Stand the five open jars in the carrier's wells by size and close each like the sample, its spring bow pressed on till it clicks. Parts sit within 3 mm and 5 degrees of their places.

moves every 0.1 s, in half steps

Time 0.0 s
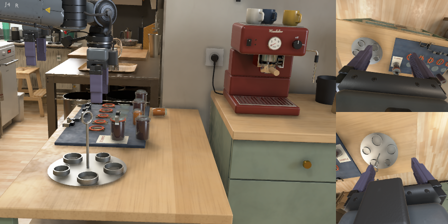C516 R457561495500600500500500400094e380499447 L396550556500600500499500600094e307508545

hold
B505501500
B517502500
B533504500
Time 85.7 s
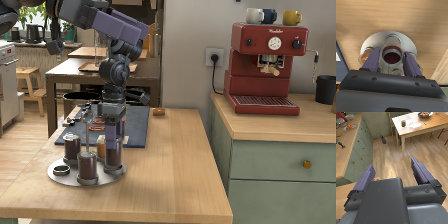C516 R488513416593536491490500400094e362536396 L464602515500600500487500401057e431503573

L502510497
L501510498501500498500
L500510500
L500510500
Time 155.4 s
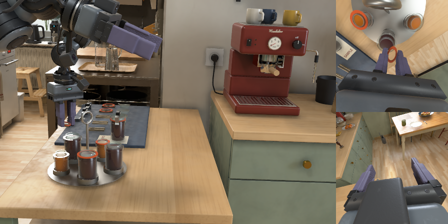C516 R494518416593536491490500400094e368541396 L425593526500600500421500439023e437491592

L501514403500522500500
L509528420500518500500
L514538442500512500500
L509536468500508500500
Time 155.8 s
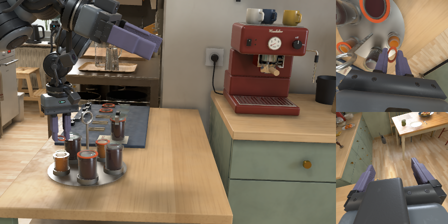C516 R494518416593536491490500400094e368541396 L426598508499600500413500450023e443498573

L505526489
L503514499
hold
hold
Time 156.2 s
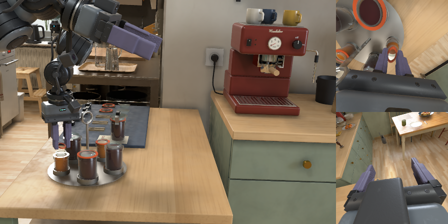C516 R494518416593536491490500400094e368541396 L427602507500600500412500452023e442500571

hold
L500502500
L498508499
L497510498
L498510499
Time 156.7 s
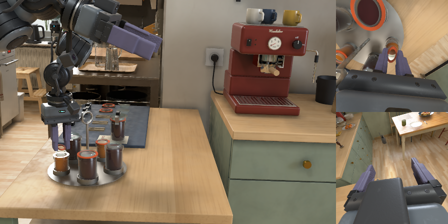C516 R494518416593536491490500400094e368541396 L427603507500600500412500452023e442501571

L500510500
L500508500
L498506499
hold
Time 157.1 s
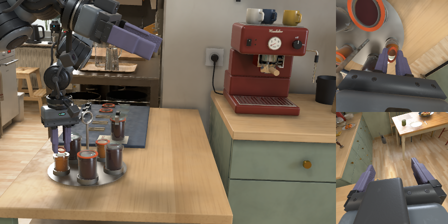C516 R494518416593536491490500400094e368541396 L427605507500600500412500452023e442502571

hold
hold
L500500500500500500531
hold
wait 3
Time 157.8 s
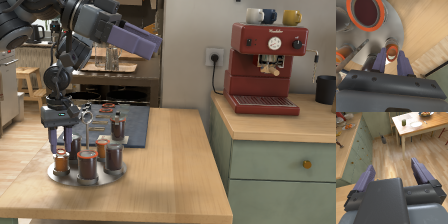C516 R494518416593536491490500400094e368541396 L426605507500600500412500452037e442502571

hold
hold
hold
hold
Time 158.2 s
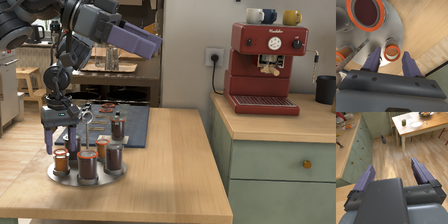C516 R494518416593536491490500400094e368541396 L426605507500600500412500452054e442502571

hold
hold
hold
hold
